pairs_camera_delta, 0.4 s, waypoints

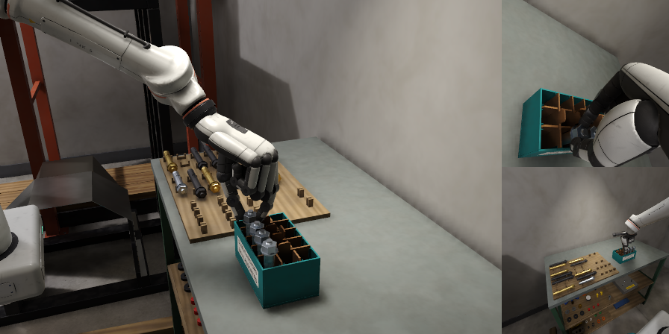R -1 83 876, 3 97 24, 98 2 -22, 7, tips 21 47 176, 22 87 178, 9 64 89, -14 61 79, -31 59 72. Base. Camera 553, -3 -92 -40

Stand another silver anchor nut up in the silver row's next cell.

position x=+0 y=+7 z=+2 rotation rx=+0.0 ry=+0.0 rz=-0.2 grip=-7 thumb thumb_x=+1 thumb_y=+13 thumb_z=-4 index index_x=+2 index_y=-15 index_z=-4 middle middle_x=+0 middle_y=+0 middle_z=+0 ring ring_x=+0 ring_y=+0 ring_z=+0 little little_x=+1 little_y=+0 little_z=+0 | base forward=+0 left=+0 turn_left=+0.0
